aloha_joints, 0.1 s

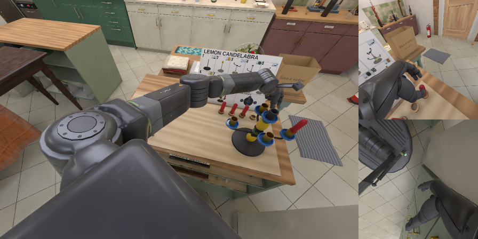R joints -32 12 1 118 0 -108 0, 39 -296 735, -86 -17 -48, 50 -9 -86, 96, tips 15 -12 123, 24 105 124, 6 106 125, -10 40 66, -21 39 60. L joints 73 9 -74 42 62 -41 44, 704 19 960, 5 -40 -91, -100 -2 -4, 32, tips 15 -23 124, 24 -70 126, 6 -71 126, -10 -40 66, -21 -39 59. Torso joints 369. Base. Head 44 53. Camera 45 51 1453, 43 42 -80, 69 -72 0
[1.268, 0.151, -1.293, 0.735, 1.086, -0.709, 0.766, 0.34, 0.015, -0.023, 0.124, 0.024, -0.070, 0.126, 0.006, -0.071, 0.126, -0.010, -0.040, 0.066, -0.021, -0.039, 0.059, -0.562, 0.203, 0.010, 2.052, 0.008, -1.890, -0.003, 1.00, 0.015, -0.012, 0.123, 0.024, 0.105, 0.124, 0.006, 0.106, 0.125, -0.010, 0.040, 0.066, -0.021, 0.039, 0.060, 0.369, 0.000, 0.000, 0.000, 0.767, 0.928]

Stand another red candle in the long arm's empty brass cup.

[1.249, 0.139, -1.291, 0.708, 1.085, -0.686, 0.750, 0.29, 0.015, -0.028, 0.124, 0.023, -0.067, 0.125, 0.006, -0.068, 0.125, -0.010, -0.040, 0.066, -0.021, -0.039, 0.059, -0.562, 0.203, 0.010, 2.052, 0.008, -1.890, -0.003, 1.00, 0.015, -0.012, 0.123, 0.023, 0.106, 0.124, 0.006, 0.106, 0.125, -0.010, 0.040, 0.066, -0.022, 0.039, 0.061, 0.369, 0.000, 0.000, 0.000, 0.766, 0.928]
